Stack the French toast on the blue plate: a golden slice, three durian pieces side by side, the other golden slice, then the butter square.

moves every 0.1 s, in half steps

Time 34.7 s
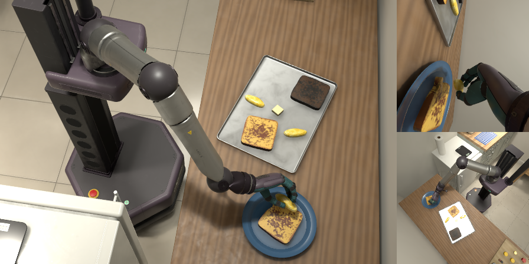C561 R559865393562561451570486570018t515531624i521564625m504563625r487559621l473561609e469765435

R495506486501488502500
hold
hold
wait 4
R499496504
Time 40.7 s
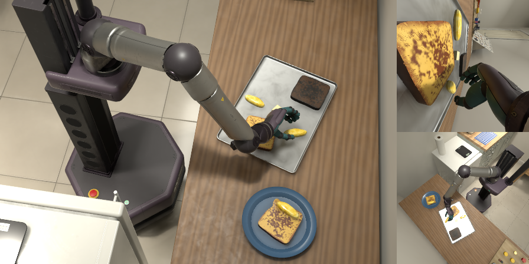C561 R570871460578562501505492600044t514517624i521576625m504576626r487577621l472579610e484765450

R525538500500498500500
R518540501
R510534501t501506500i500494500m500494500r500494500l500495500
R504520499502500499500t501513500i500488500m500487500r500488500l500489500
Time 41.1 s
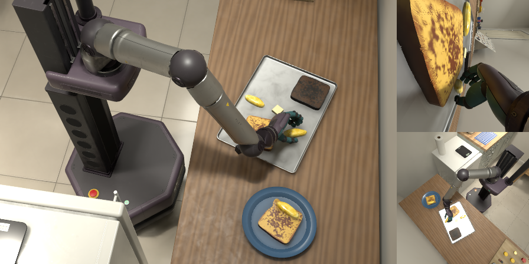C561 R573878460578563502504492600038t515520624i521573625m504573626r487573622l472576610e487772450

R500510500504502499500i500488500m500487500r500488500
Rt500501500i500499500m500499500r500494500l500493500
R498500499504504501500t500504499i500497499m500499499r500494500l500493500
R498500499506506502500t500505499i500497499m500498499r500495500l500493500
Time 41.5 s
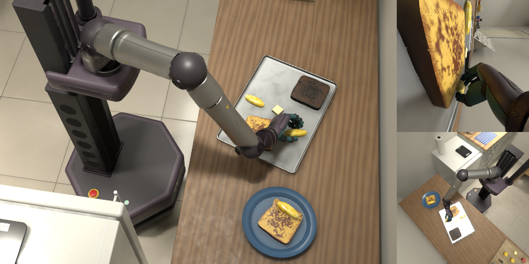C561 R573878460578562502506490599024t515527624i521567625m504566625r487562622l472564610e487774450

R498500499508506500500
hold
hold
hold
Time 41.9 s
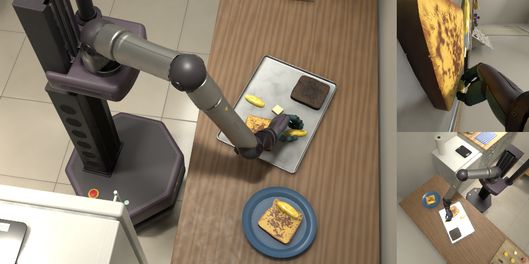C561 R573878460578562502508486599020t514529624i521565625m504564625r487560622l472561610e487775449

R498486501i500498500
R496470499500502500500
R492446492499504498500r500499500
R487430480499506498500i500497500
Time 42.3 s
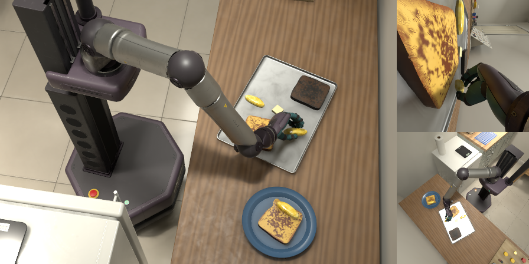C561 R572873459578562501509487599019t515530624i521565625m504563625r487559622l472561610e486771449

R482418458500512494500m500499500l500499500
R479416432500516492500r500499500
R473428406501524490500t500503499m500498500e448454470
R468444386499528489500e446468463
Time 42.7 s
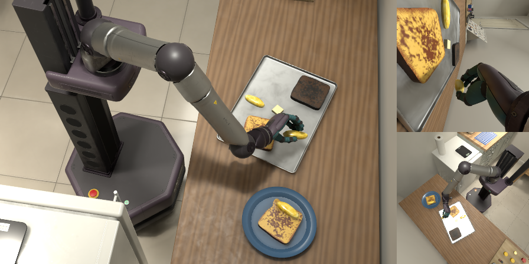C561 R569861447581558493518486597018t515530624i521564626m504562625r487558622l472560610e479761447

R465464373499532489500i500497499r500499500l501499500
R465478367498534491500t500503500
R465488365500536494500
R465494365499536498500
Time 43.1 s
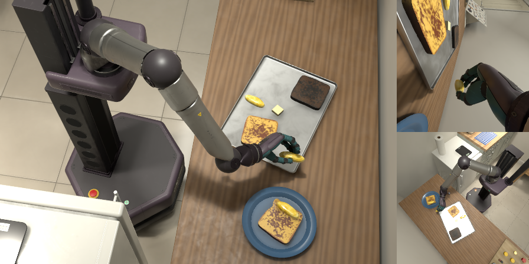C561 R564857425580555477536485592017t515530624i521563625m504562625r487557621l473559610e471759441

R464502364500536500500
R465508365501536502500m500499500r500499500
R467516367502534507500l500499500e480526468
R470524372504534509500
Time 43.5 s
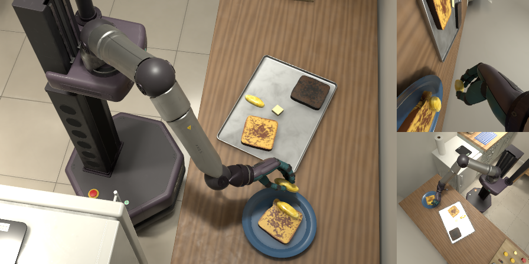C561 R558859402573557463554486583017t515530624i521563625m504562625r487556621l473559610e467762436

R472530387504530509500t500504499
R476532405504526507500
R481528431504518507500
R486522451503514505500
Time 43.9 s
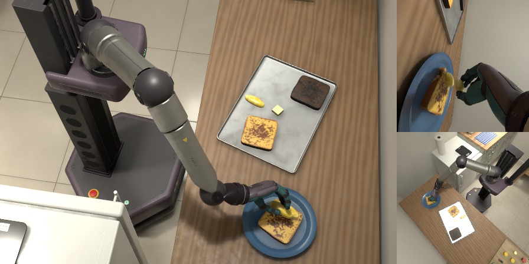C561 R554864386565561455565486575016t515531624i521563625m504561625r487556621l473558610e466767432

R493512473
hold
hold
hold
Rt500502500
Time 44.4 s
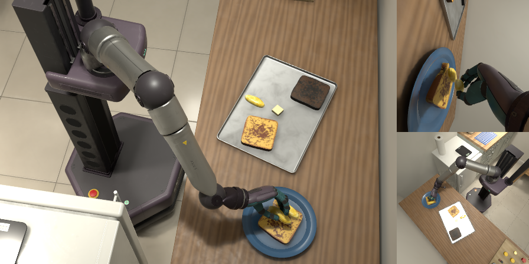C561 R553866384563562453567487573016t515531624i521563625m504561625r487556621l473558610e466769431

hold
hold
Rm500499500
Rr500499500
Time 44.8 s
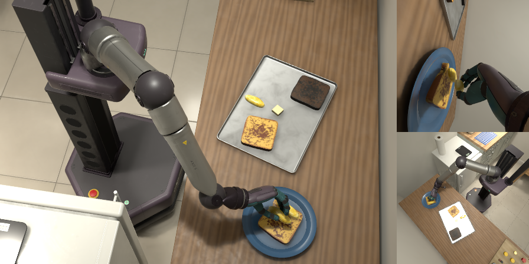C561 R553866384563562453567487573016t515531624i521563625m504561625r487556621l473558610e466769431

R499498504i500498500
Rt500502500l500499500
hold
Rm500498500
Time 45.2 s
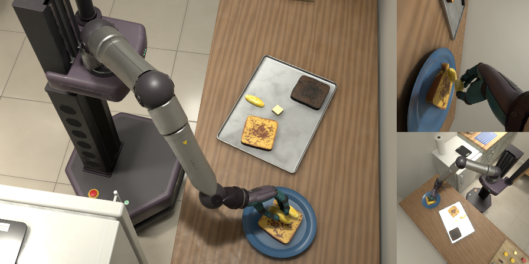C561 R553866384563562453567487573016t515531625i521563626m504561626r487555621l473557610e466769432

Ri500497500r500499500l500499500
hold
R501502498500498500500t500503499l500499500
R503508495500496500500i500497499m500498499r500499500l500499500
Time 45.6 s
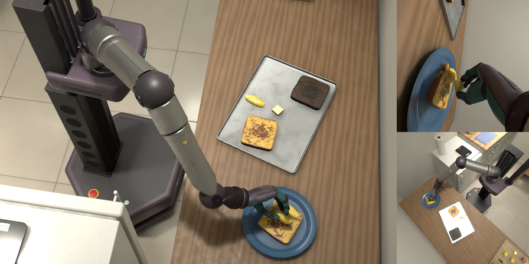C561 R554866384563562453567487573015t515531625i521562626m504560626r487555621l473556610e466769431

R506520491500492500500
R509530490500490500500
R508536492500490500500
R506534493
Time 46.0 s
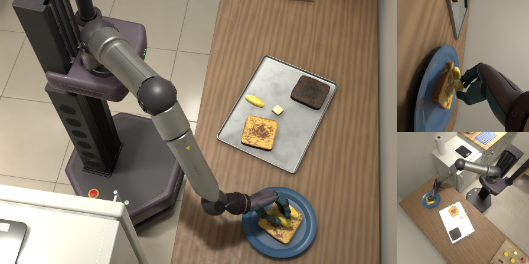C561 R555870382565562457563487576014t515531625i521561626m504559625r487554621l473556610e468776430

R501524496500496500500t500502500i500499500m501500500r500501500l500501500
Rt500498500i500503500m500505500r500508501l499507500
R496504499t500494500i500508500m500510500r500515500l498513500
R498500499t500493500i499509500m500510500r501511500l500514500
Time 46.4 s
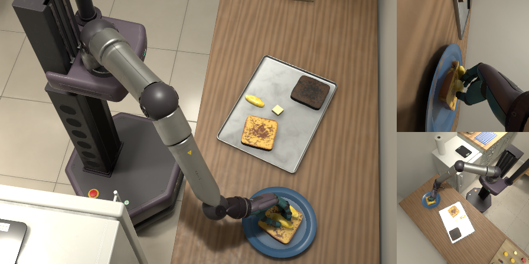C561 R555873382566562458562487577021t515528625i522564626m504564625r487562622l472563610e468779429

Ri499507500r500509500l501510500
Rr500505500l501506500
hold
hold
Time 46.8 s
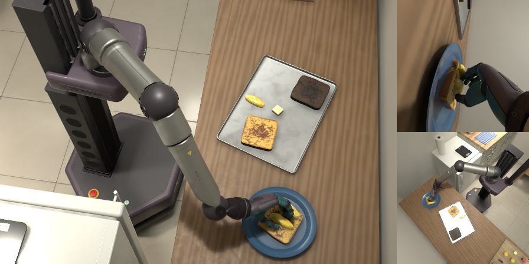C561 R555874381566562458562487577033t515523625i521571626m504571625r487571622l472573610e468780429

R497486503
R494472509
R491452520499500498500
R486440538t500499500m500501500r500501500
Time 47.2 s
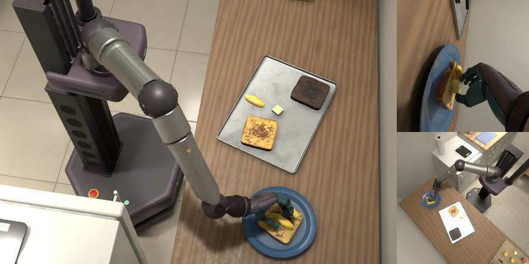C561 R555870382566562458562486577033t515523625i521571626m504571625r487571622l472573610e468776430

R483436566495498495500e480416522
R479442594495498495500i500501500m500501500r500501500l500501500e475410524
R478454616493498494500r500501500
R476466630495498495500t501498500m500501500r500501500l500502500
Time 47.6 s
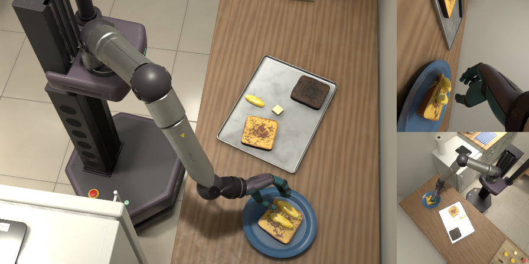C561 R552861395568559456561487578035t514522625i521572626m504572626r487572622l472574610e464762434

R476476638495498497500
R477482641496496499500i500501500m500501500r500501500
R477486643m500501500
R477490643t500499500i500502500m500502500r500502500l500501499
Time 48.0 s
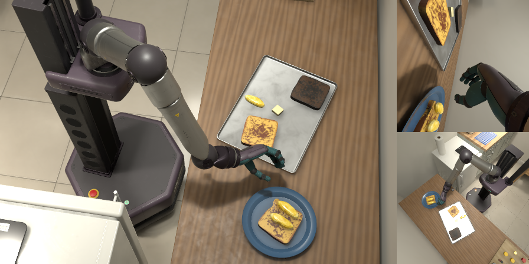C561 R549857418570557456560488579037t515521625i521573626m504573626r487573622l472575610e463751440

R475494642499498502500m500501500r500501500
R475496642499496502500t500499500m500501500r500501500l500502500
R475498640
R475502640499496504500t500498500i500501500m500501500r500501500
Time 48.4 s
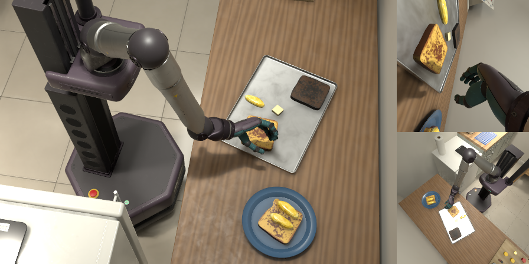C561 R545857441570557457559489580040t515520625i521574626m504574626r487575622l472578609e464745447

R477504643501496504500e525482546
R475510640500498506500m500501500r500502500l500501500e529488547
R475516640502498507500r500501500
R476524638502498507500t500499500i500501500m500501500r500501500
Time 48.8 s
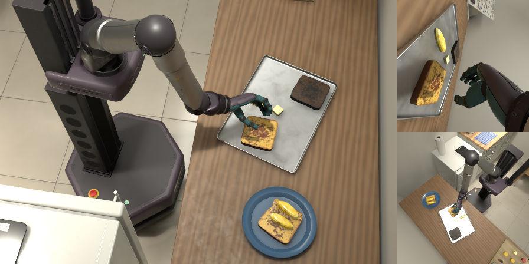C561 R542858464569559458558490581042t515518625i521575626m504575626r487576622l472578609e469743455

R477534635502496507500
R477540626502496507500m500501500r500501500
R479542610
R482538592501498504500
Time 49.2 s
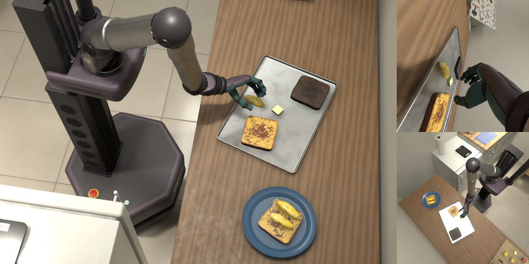C561 R538864485567562460557491582044t515518625i521576626m504576626r487577622l472578609e479746463

R486532569501500504500
R489524549
R492514529
hold
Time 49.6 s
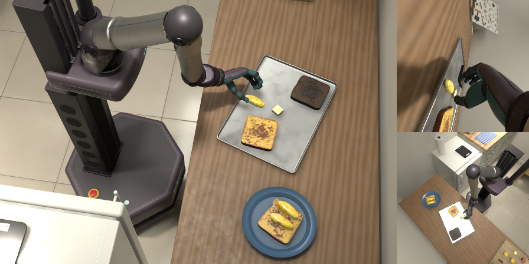C561 R537869495566564460557492582044t515518625i521576626m504576626r487577622l472578609e485751468

hold
hold
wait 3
R499498496
hold
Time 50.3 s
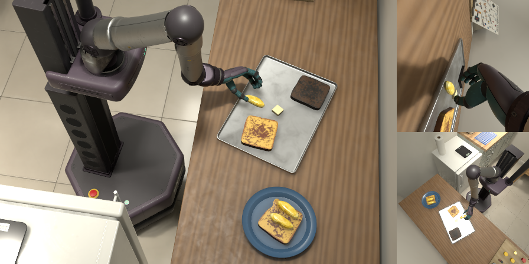C561 R537869495566564460557492582044t515518625i521576626m504576626r487577622l472578609e485751469

hold
hold
R498500499
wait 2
R505508495500498500500
R513518491t500499500i500501500l500501500
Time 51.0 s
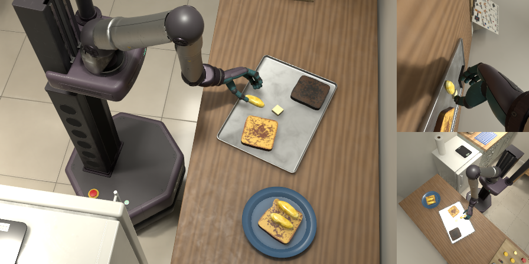C561 R537870495566564460557492582044t515518625i521576626m504576626r487577622l472578609e485751468

R518532486
R518540486500498500500e518542478
R513540489e518542480
R508534492t500507500i500493500m500493500r500494500l501495500
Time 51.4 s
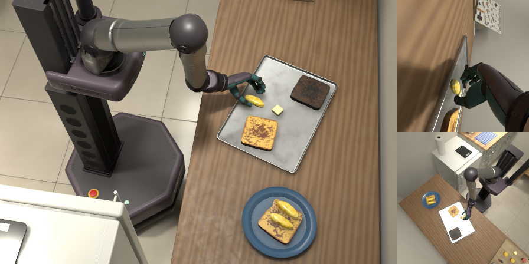C561 R540875493566564461556492582045t515517625i521577626m504576626r487577622l472579609e488757466

R503522497502500499500t500513500i500486500m500487500r500488500l501489500
R501510498502502499500t500513500i500487500m500487500r500488500l500489500
R498502499505504497500t500505499i500496499m500498499r500492500l500491500
Rt500506498i500495498m500498499r500492500l500491500
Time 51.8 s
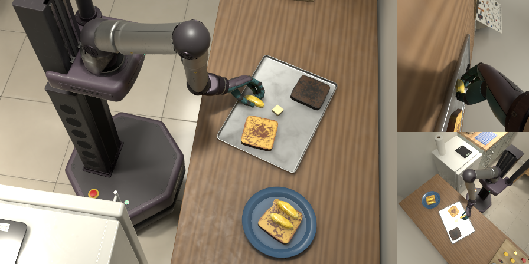C561 R541878493567564461557491582022t515528625i521566626m504564626r487564622l472567610e489760464

R498500499505506497500t500506498i500495498m500498499l500493500
R498500499507506498500i500495499r500495500
hold
hold
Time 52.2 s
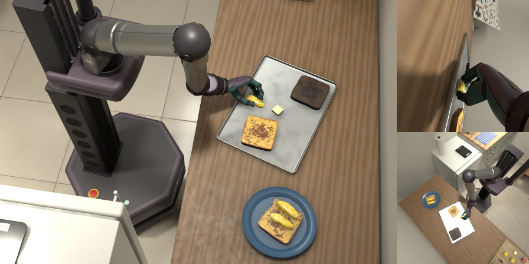C561 R541878493566564461559487580018t514531624i521564625m504563625r487558622l472560610e490762463

Rt501503500
hold
hold
R496486499
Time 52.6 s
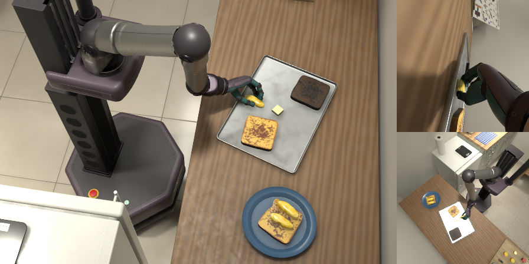C561 R541878493566564462559487580017t514531624i521563625m504563625r487558622l472560610e490762463

R495472497499500498500
R495448486l500499500
R495432472
R498422444499502496500
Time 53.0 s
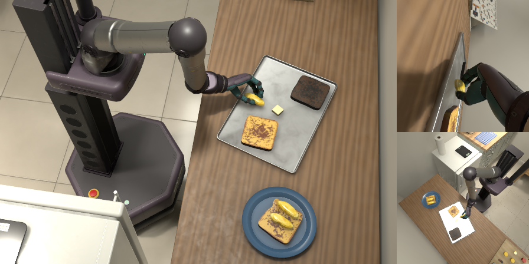C561 R540872491567564461559487580017t515531624i521563625m504563625r487558622l472560610e486755464

R501424419497502495500
R503436393497504495500i500498500
R506448377495504495500e432460453
R507462365495504495500
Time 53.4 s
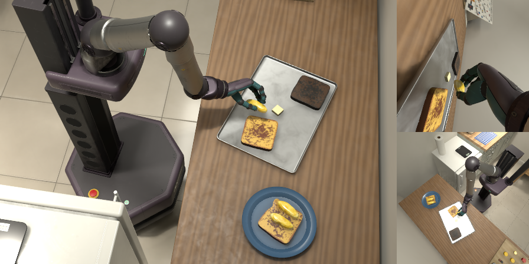C561 R541861476568561459560486579017t515531624i521563625m504563625r487558622l472559609e475745459

R509472357496504493500m500499500
R509482356
R508488353497504495500i500497499
R508492353497504495500
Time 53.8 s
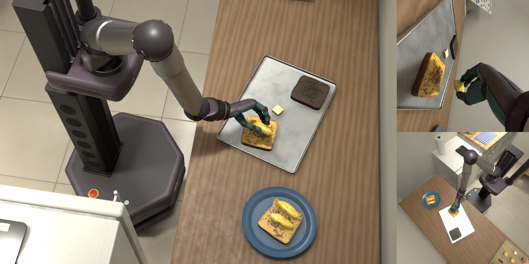C561 R543857452569558457561486578017t515531624i521563625m504563625r487558622l472559609e466744450

R508494353m500499500r500499500
R507498355499504498500i500498500
R508500353500506500500
R509504356
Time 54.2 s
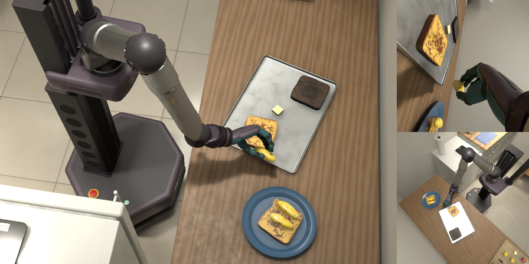C561 R544857428569557455562486577017t515531624i521562625m504563625r487557622l472559609e462747443

R510506354499506502500t500504499l500499500
R509510356501504502500e491548456
R509514356503504505500t500503500m500499500
R508520359505504505500
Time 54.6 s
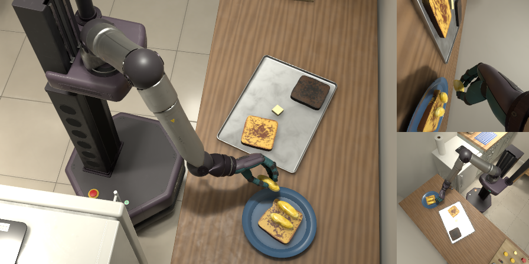C561 R546859404567558454565486575016t515532624i521562626m504563625r487557622l472559609e461755436

R509524366504504507500
R506526382504504507500i500497499m500498499r500499500l500499500
R506524400502504507500
R503520424503504505500
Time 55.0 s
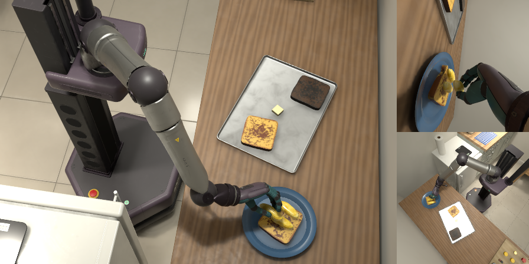C561 R547863384563562454567486573015t515531625i521562625m504562625r487556622l472558609e463765431

R502516445t500502499i500498500m500499500
R502508469501502502500
hold
hold
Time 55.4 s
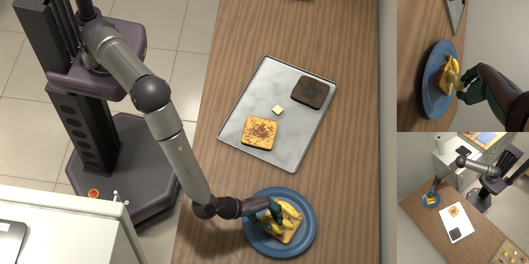C561 R548866376562564454568487572016t515531624i521562626m504561625r487556622l472558609e464771429

Rt500502500
hold
hold
Rr500499500
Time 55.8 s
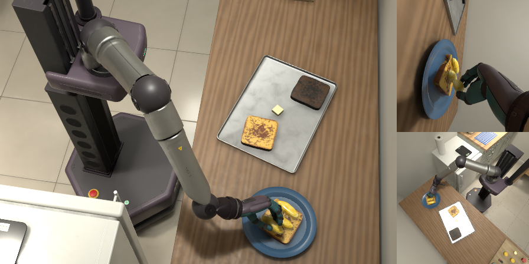C561 R548866376561564454568487572016t515530625i521562626m504561625r487555622l472558609e464771429

hold
hold
R499496504
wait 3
R504506499500496500500
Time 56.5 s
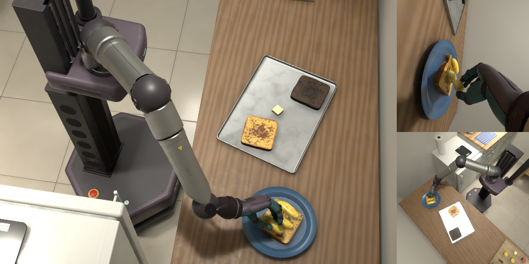C561 R548865376561564454568487572016t515530625i521562626m504561625r487555622l472558609e464771429

R510516494500494500500
R515530491500492500500
R515536491500492500500
R510536494
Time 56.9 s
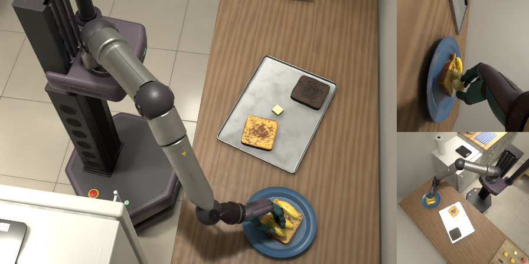C561 R551870375563564457565487575016t515530625i521562626m504561625r487555622l472558609e466777428

R505530495501496498500
Rt500500499i500501500m500502500r500504500l500503500
R499510498t500496500i500506500m500506500r500511500l499510500
Rt500493500i500509500m500509500r501510499l500513500
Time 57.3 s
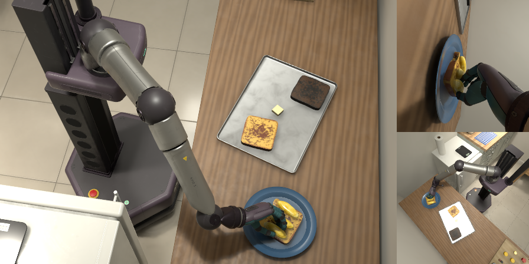C561 R551873374564564458564486576022t515528625i521564626m504565625r487562622l472564610e466782427

Rt500493500i500508500r500512500l501510500
Rt500496500i500507500l501507500
Ri500505500
hold
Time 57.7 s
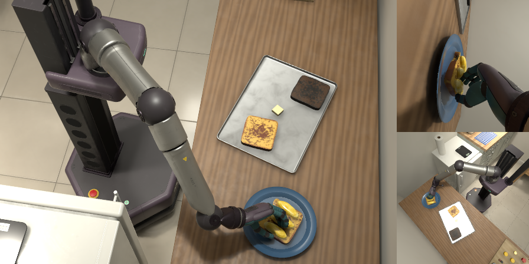C561 R551874374564564458564486576033t515523625i520571625m504571625r487571622l472573610e466782427

Ri501503500
hold
R499492504498500501500
R496480507
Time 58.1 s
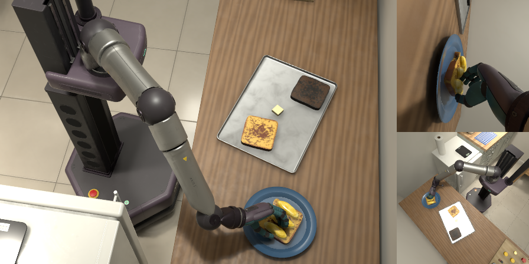C561 R551873374564564458564486576034t515523625i521572625m504571625r487571622l472573610e466782427

R494462515t500499500m500501500r500501500
R488446528497502497500
R487436550495504495500t500498500i500503500m500502500r500502500l500502500e477414517
R483436580492508492500i500501500m500502500
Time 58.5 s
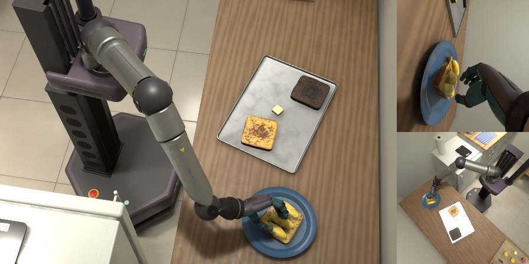C561 R549865379564562455565487575037t514521625i521575625m504572625r487573622l472574610e465773429

R480446606492512492500t501497500i500501500m500504500r500504500l500504500
R479460627491514494500m500503500
R478472637493516496500t500496500i500503500m500504500r500504500l500504500
R479480643494516498500
